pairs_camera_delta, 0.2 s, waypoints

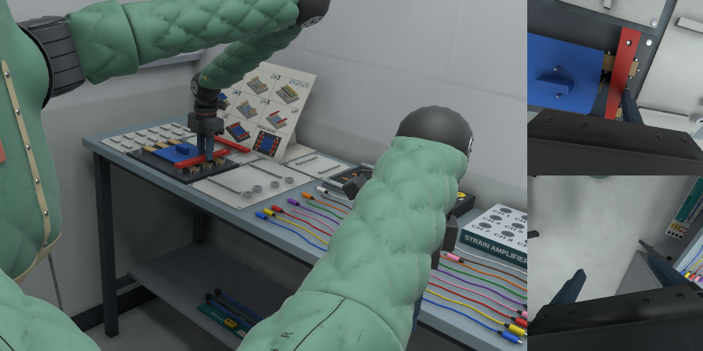R 185 153 757, -6 92 39, 19 -38 91, 110. L -173 -62 1724, -5 92 39, 72 30 -62, 24. Base. Camera 1500, 5 -92 -39

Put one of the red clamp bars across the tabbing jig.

R: position x=+1 y=-1 z=+2 | L: position x=+0 y=+8 z=+5 rotation rx=+0.0 ry=+0.0 rz=+0.1 grip=-9 | base forward=+0 left=+0 turn_left=+0.0
